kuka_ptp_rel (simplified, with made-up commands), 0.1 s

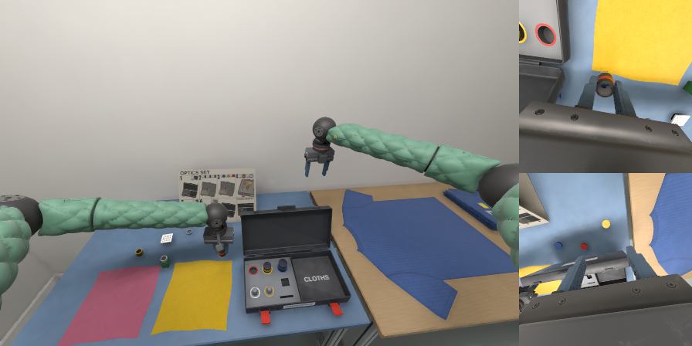R joints 84 41 -85 89 -95 90 -140, 880 -231 354, 0 0 -100, 12 -99 0, 69. L joints 74 47 -103 114 69 -73 74, 645 173 117, 0 0 -100, -3 100 0, 29. Torso joints 857. Base. Camera 156 2 835, 83 2 -56, 2 -100 0

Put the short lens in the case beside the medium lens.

L: PTP_REL {A1 -0.01, A2 -1.86, A3 -0.30, A4 0.43, A5 -0.51, A6 -0.67, A7 3.05}
L: GRIP(17.8)
